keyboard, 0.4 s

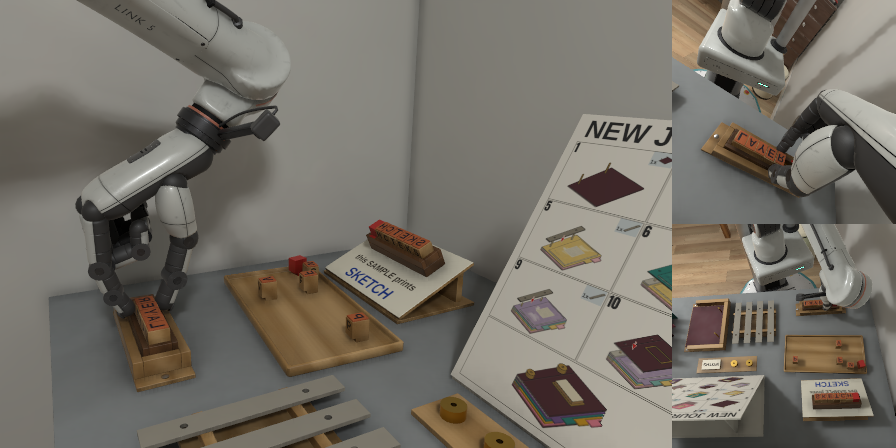R -218 245 551, -2 100 0, -90 -2 -44, 10, tips 21 42 177, 23 84 178, 10 64 90, -15 60 80, -31 59 73. Base. Camera 295, 0 27 96, 100 -2 0

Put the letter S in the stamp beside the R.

> r20 q1 z23 thumb 0 -15 0 index -2 19 0 middle -1 -2 6 ring 0 -1 5 little 0 -2 5
